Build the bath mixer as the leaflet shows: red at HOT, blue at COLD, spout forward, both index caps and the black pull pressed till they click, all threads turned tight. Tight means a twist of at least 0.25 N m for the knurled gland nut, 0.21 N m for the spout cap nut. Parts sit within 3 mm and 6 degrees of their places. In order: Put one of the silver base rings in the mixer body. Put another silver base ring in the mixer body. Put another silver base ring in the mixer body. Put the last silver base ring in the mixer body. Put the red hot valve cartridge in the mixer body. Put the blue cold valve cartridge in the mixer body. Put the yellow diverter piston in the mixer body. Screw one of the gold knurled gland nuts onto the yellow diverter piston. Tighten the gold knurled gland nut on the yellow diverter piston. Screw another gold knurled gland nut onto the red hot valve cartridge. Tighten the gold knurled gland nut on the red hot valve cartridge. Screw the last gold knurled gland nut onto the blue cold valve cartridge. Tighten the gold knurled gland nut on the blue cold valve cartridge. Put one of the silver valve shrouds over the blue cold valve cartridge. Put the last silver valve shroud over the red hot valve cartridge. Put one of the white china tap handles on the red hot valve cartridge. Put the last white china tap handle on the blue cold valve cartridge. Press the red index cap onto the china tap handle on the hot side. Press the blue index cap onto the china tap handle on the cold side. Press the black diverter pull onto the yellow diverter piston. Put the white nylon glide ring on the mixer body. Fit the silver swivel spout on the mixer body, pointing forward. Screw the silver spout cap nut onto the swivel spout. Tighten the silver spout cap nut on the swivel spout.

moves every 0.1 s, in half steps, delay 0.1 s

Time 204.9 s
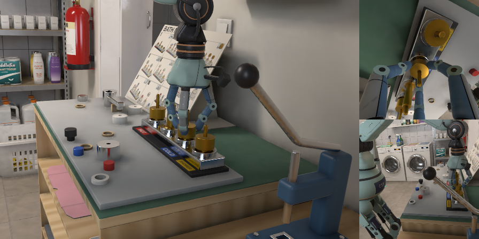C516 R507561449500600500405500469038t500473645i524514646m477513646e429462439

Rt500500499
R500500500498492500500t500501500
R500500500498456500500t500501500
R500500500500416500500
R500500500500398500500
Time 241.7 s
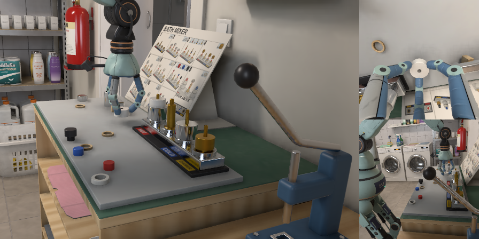C516 R465564498500600500528500596036t500474646i523513646m478513646e409447463

R548426446
R546432448
R538446456
R531464465
R533476465
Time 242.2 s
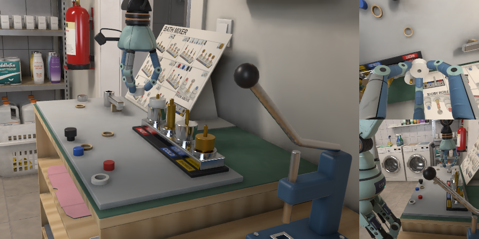C516 R477547485500600500528500596036t500474646i523513646m478513646e408441453

R538480456
R552484442
R563484429
R561488429
R553490438
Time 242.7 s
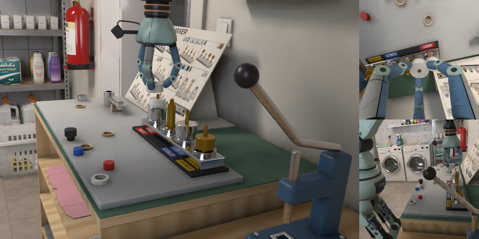C516 R490542469500600500528500596036t500474646i523513646m478513646e413444447

R540496452
R531500463
R538506454
R550510444
R548514446
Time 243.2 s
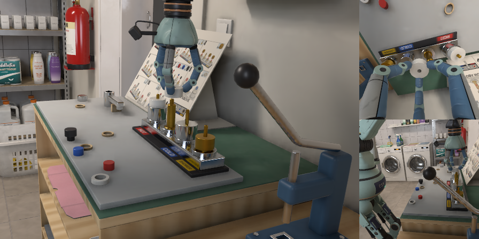C516 R501541456500600500528500596036t500474646i523513646m478513646e419449442

R534514459
R519508477
Rm512492495
hold
hold
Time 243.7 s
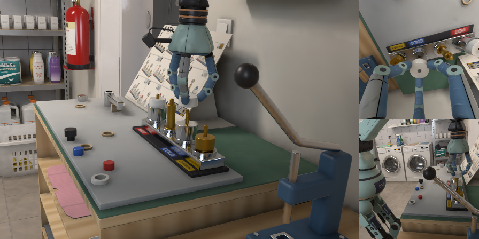C516 R507544448500600500528500596036t500474646i523513646m478513646e425456438

R500508500
R500518502
R500526502
R500530500
R500536500
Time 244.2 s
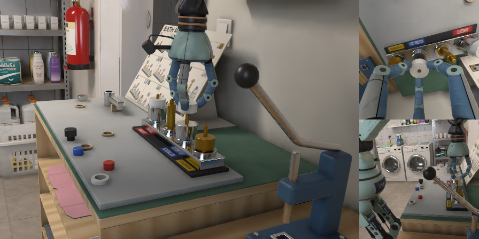C516 R508548449500600500528500596036t500474646i523513646m478512646e426457438

R500538500
R500526500
hold
hold
hold
Rt500505498i493497498m506496498
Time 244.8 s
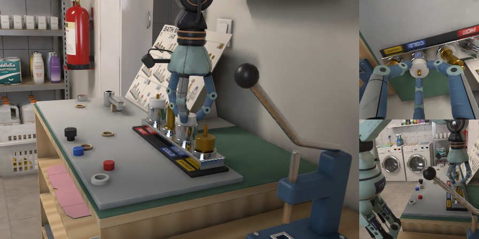C516 R507554448500600500528500596038t500473646i524514646m477513647e427459438

Rt500499500i499500500m501500500
Rt500498500i502501500m498501500
R500502500t500497500i503502500m497502500
hold
Rt500498500
Rm498501500
Rt500499500i501500500m498501500
Rt500499500
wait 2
R500474500
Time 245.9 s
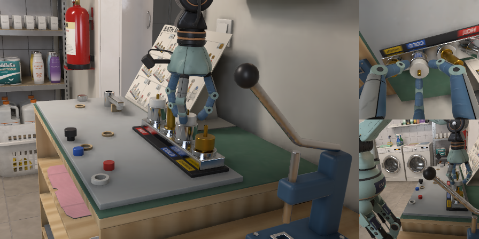C516 R507554448500600500528500596046t500469646i527515646m473515647e427459438

R498452498t500504500i496498500m504498500
R484448489
R471462481m504498500
R469480477t500504500i496498500m504498500
R469498477t500502500i497498499m503498499
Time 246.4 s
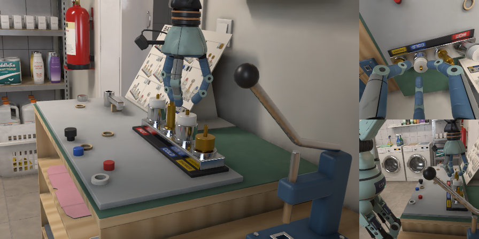C516 R503544446501600500528500596038t500473646i523513646m477513647e423452437

R463514473t500505498i493496497m508496497
R453526468t500501500i498499499m502499499
R442538460t500504499i495497498m506497498
R434546455t500499501i501501501m499500501
R432550451t500503499i496498499m504497499
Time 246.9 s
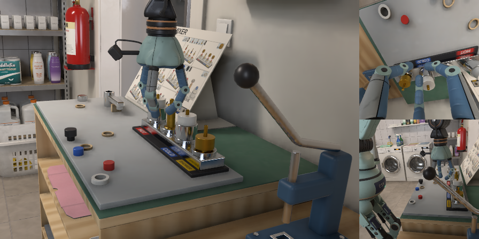C516 R491551437500600500528500596026t500478645i518510644m483510645e417444434

R432550451t500498501i503502502m496502502
R432550453
R436546457i504502502
R448538464
R465526475
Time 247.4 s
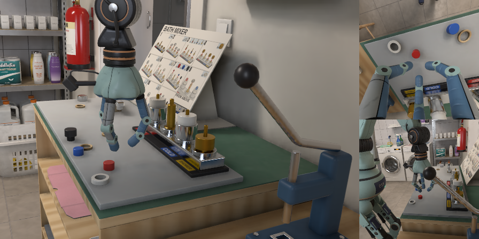C516 R472564425500600500528499596031t500476646i520512646m480511646e412439429

R484512489
hold
hold
hold
R500516500
R500530500t500504500i496498500m504498500
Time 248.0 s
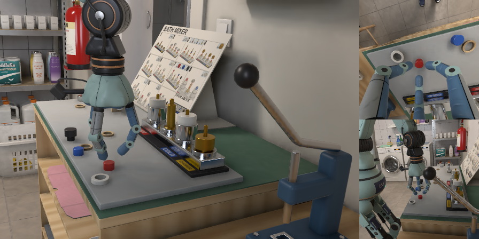C516 R469567422500600500528500596032t500476646i521512646m480512646e412439427

R500532500
R500526500t500504500i496498500m504498500
R500514500t500504500i496498500m504498500
Rt500504500i496498500m504498500
R500500500t500504500i496497500m504498500
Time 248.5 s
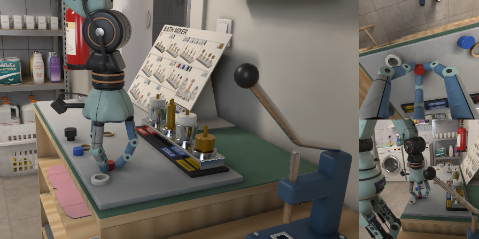C516 R469573422500600500528500596021t500481646i516509647m484509647e415442427

Rt500502499i497498498m503498498
Rt500507496i489494494m511494494
Rt500513493i482490489m518490489
Rt500515492i480489488m519489488
Ri481489488
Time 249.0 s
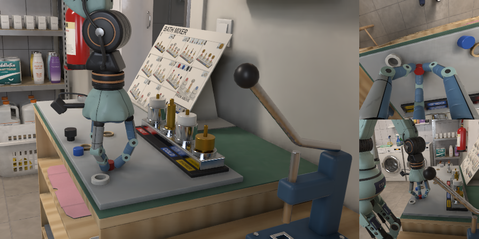C516 R469573422500600500528500596016t500483646i514508646m487508646e415442427

Rt500514493
hold
R500496502
R504478512
R509460528
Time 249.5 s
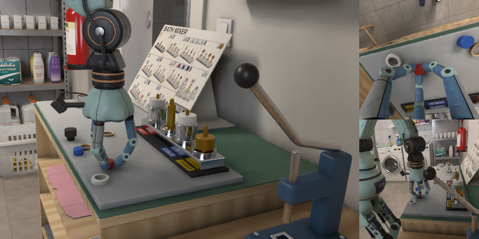C516 R469572423500600500529500596016t500484645i514508646m487508646e415442427

R518456555
R525458581
R530462593
R530460595
R530460593
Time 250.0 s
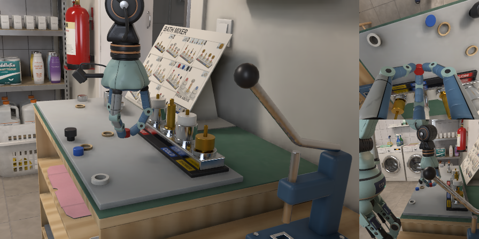C516 R476561442500600500528500596016t500484645i514508646m487508646e412439435

R530460591
R532460595
R530462593
R530462593
R530462591m517489489
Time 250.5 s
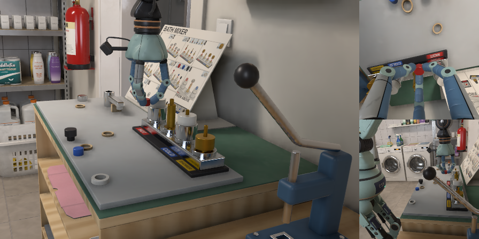C516 R484549467500600499529500596016t500484645i514508646m487508646e412442445

R523472571
R516482551
R511496534
R507508522
R502508510
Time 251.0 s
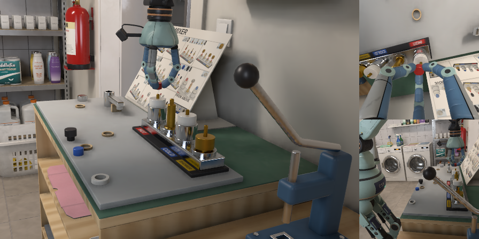C516 R489545482500600500528500596016t500484645i514508646m487508646e415448453

hold
R500500500
hold
R500502500
R500508500
R500516500
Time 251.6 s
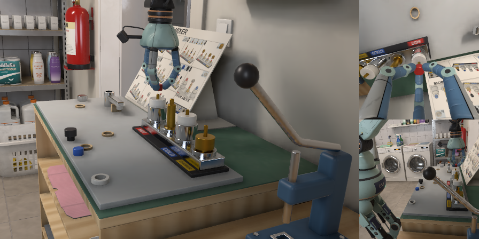C516 R490546483500600500528500596016t500484645i514508646m487508646e415449453

R500520500
R500522500
R500526500
R500528500
R500518500
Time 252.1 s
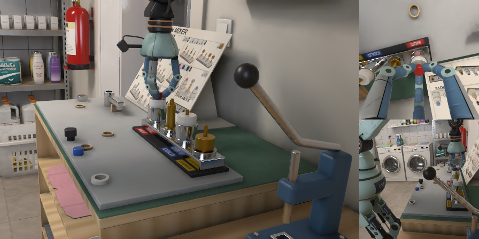C516 R490551483500600500528500596016t500484645i514508645m487507645e417451454

hold
hold
R500504500
R500494500
R500492500
hold
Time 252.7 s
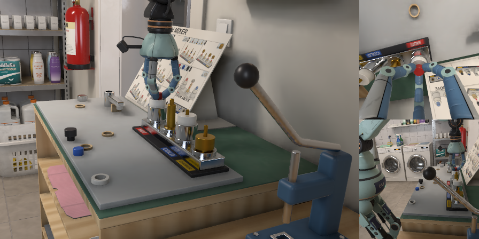C516 R490551483500600500528500596016t500483645i514508645m487507645e417451454

hold
R500496500t500508496i490495495m509494495
Rt500499500i499500500m500499500
Rt500498500i502501500m498501500
Rt500498500m498501500
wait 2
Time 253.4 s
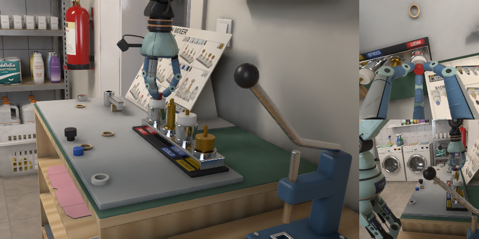C516 R490550483500600500528500596021t500481646i516509646m485509646e417451454

hold
hold
R500476498
R496454494t500497500i502501500m498501500
R481462481t500498500i503502500m497502500
R471484467t500497500i504502500m496502500
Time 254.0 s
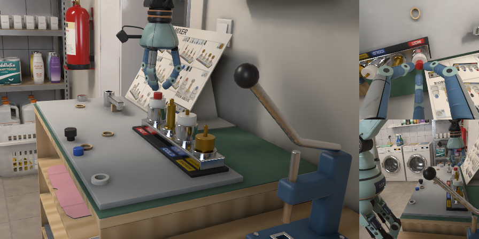C516 R489544482500600500528500596024t500479646i517509646m483509646e415448453

R468498463i503502501m497502501
R468510463t500498501
R456526450
R443538436m499501500
R435542427
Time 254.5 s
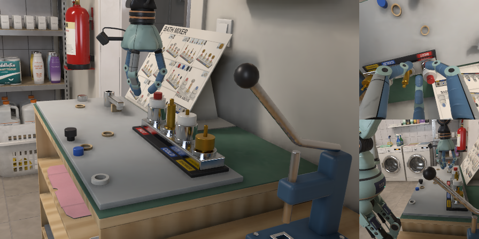C516 R478547470500600500528500596031t500476647i520511647m480511647e409440448

R435544425
R435544425
R435544427
R433544427
R437542431
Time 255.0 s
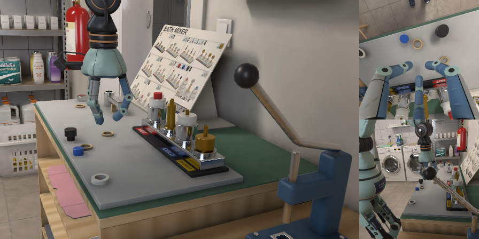C516 R460559450501600501528499596032t500476647i520511647m479512646e403433440

R450536442
R466526459
R483514479
hold
hold
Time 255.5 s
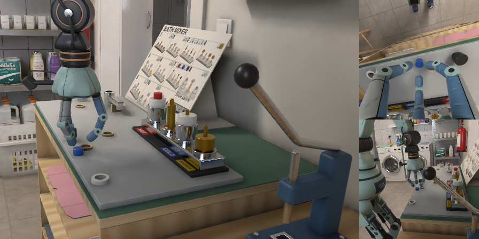C516 R450566439500600500528499596032t500476647i520511647m479512646e402431435

hold
R498516500
R498530500t500505500i495498500m504498500
R500532500
R500526502t500506500i495497500m504498500
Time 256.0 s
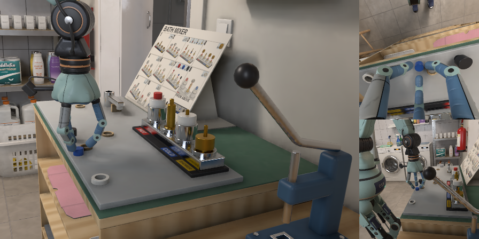C516 R450570439500600500528500596028t500478647i519511647m481511646e404433436

R500514500t500506500i495497500m504497500
R500504500t500505500i495497500m504497500
Rt500501500i499499500m504497500
Rt500506497i492495496m507496497
Rt500512493i485491490m514492491
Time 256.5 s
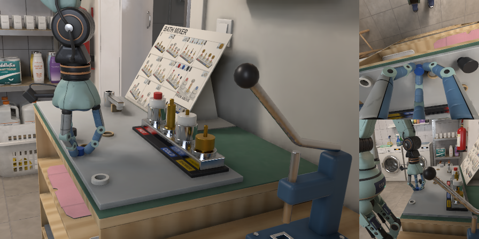C516 R450573439500600500528500596019t500483647i515509648m484509647e407435436

Rm514492491
hold
Rt500511495i486492493
Rm513492493
hold
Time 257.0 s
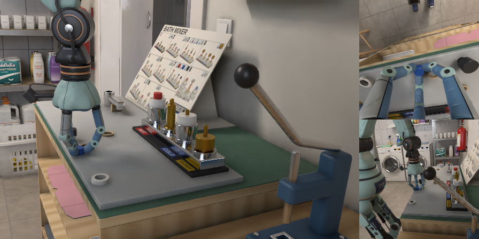C516 R450573439500600500528500596016t500484646i513508646m485509646e407435436

R502496500
R512478502
R526460505
R552454510
R577454513
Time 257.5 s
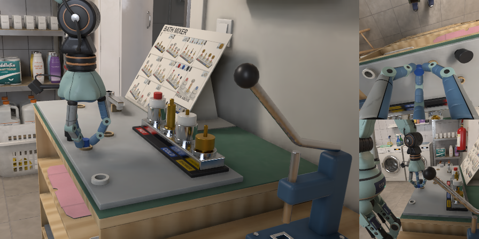C516 R454567440500600500528500596016t500484646i513508647m485509646e405433436

R591454514
R591458516t500512494i485492491m514491492
R591456516t500511495i486492492m513492493
R589456516
R589456514
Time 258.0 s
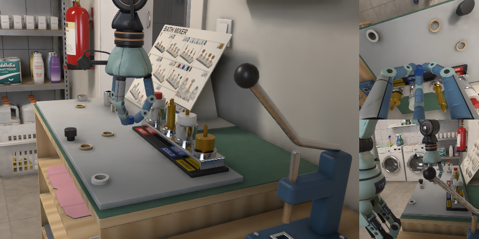C516 R478554444500600500528500596016t500484646i513507646m485509646e410438436

R589458514t500512494i485492491m514491492
R583460515
R573466513t500513494i483491490m515490491
R556480510t500515492i482490488m518489489
R540494506t500516492i481489488
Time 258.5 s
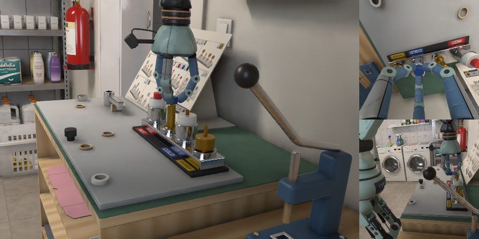C516 R500544447500600500528500596016t500484646i513508646m485508646e419448437

R532506507
R530512505t500511495i487493493m513492493
R518510503
hold
R500500500
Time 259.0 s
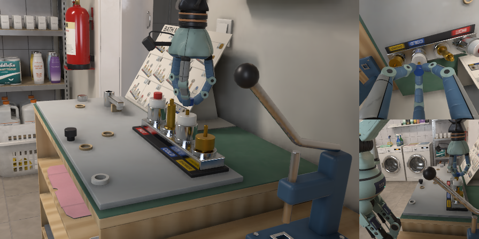C516 R507545449500600500528500596016t500484646i513508646m485508646e425456438

hold
R500502500
R498508500
R496514500
R496520500
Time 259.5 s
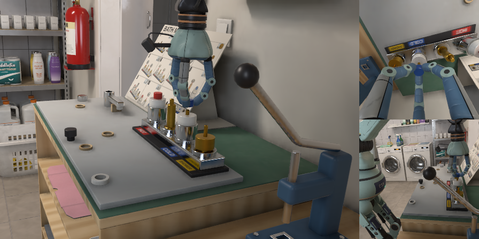C516 R507546449500600500528500596016t500484646i513508646m485508646e425456438

R498522500
R502524500
R500526500
R500518500
Rt500512494i486491491m515491491
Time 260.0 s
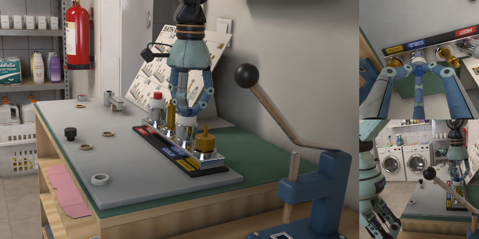C516 R507551448501600500528500596016t500485646i513508646m485508646e426458438

Rt500514494i484489490m518490490
Rt500515493i482488489m519489489
R500512502
R500504502
R500494502
R500492500
Rt500513494i485491492m516491491
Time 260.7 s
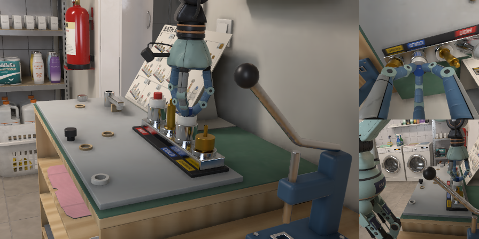C516 R507551449500600500528500596016t500485646i513507646m485508646e426458438

Rt500515492i483490489m518490489
Rt500516492i482489489m519489489
Rt500512494i486491492m515491492
Rt500504499i495497498m505497498
Rt500499500i501501500m499500500
Rt500497500i503502500m497502500
Rt500496499i503502499m497502499
hold
